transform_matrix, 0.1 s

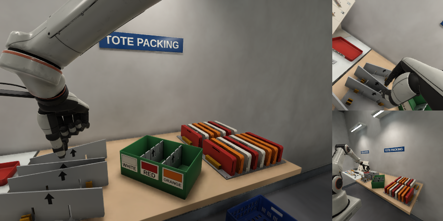R 761 321 160, 7 -3 -100, 93 -37 7, 3, tips 22 49 176, 22 85 178, 9 62 106, -14 57 94, -30 55 84. Base. Camera 220 375 395, 74 -63 -24, -64 -77 2
matrix: 0.368 0.927 0.069 0.761 0.930 -0.367 -0.025 0.321 0.002 0.073 -0.997 0.160; gripper: 0.003; thumb: 0.022 0.049 0.176; index: 0.022 0.085 0.178; middle: 0.009 0.062 0.106; ring: -0.014 0.057 0.094; little: -0.030 0.055 0.084
base: 0.000 0.000 0.000

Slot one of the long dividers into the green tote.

matrix: 0.376 0.924 0.072 0.763 0.927 -0.376 -0.020 0.331 0.009 0.074 -0.997 0.137; gripper: 0.004; index: 0.023 0.085 0.178
